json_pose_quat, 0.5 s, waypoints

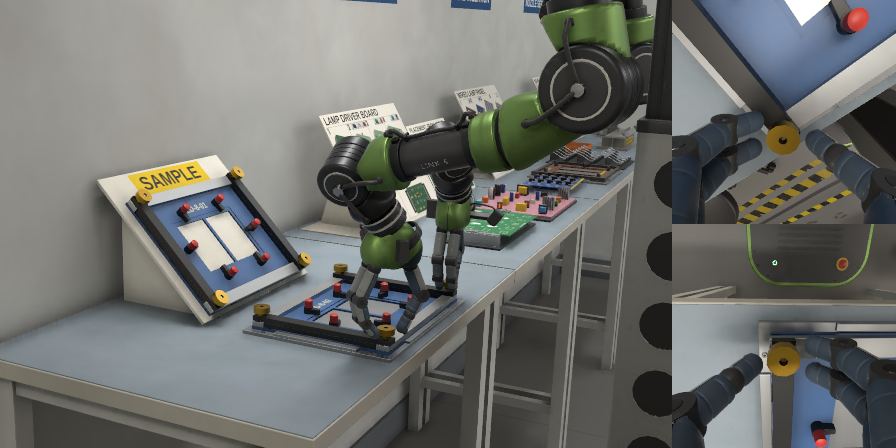R 255 -118 43, -1 4 -100, -11 99 4, 32, tips 0 -25 145, 12 24 147, -12 23 146. L 253 158 42, 2 2 -100, -68 -73 -3, 32, tips 0 25 146, 12 -24 147, -12 -24 147. Base. Camera -228 1308 468, 43 -88 -22, -89 -45 3
{"right": {"position": [0.255, -0.118, 0.043], "rotation": [0.002, 0.054, -0.998, -0.018], "gripper": 0.032, "thumb": [0.000, -0.025, 0.145], "index": [0.012, 0.024, 0.147], "middle": [-0.012, 0.023, 0.146]}, "left": {"position": [0.253, 0.158, 0.042], "rotation": [0.013, -0.931, 0.364, -0.006], "gripper": 0.032, "thumb": [0.000, 0.025, 0.146], "index": [0.012, -0.024, 0.147], "middle": [-0.012, -0.024, 0.147]}, "base": [0.000, 0.000, 0.000]}

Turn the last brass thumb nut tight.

{"right": {"rotation": [0.001, 0.631, -0.776, -0.001], "thumb": [0.000, -0.026, 0.146], "index": [0.012, 0.023, 0.147]}, "left": {"rotation": [-0.001, -0.967, -0.254, -0.001], "thumb": [0.000, 0.026, 0.146]}}
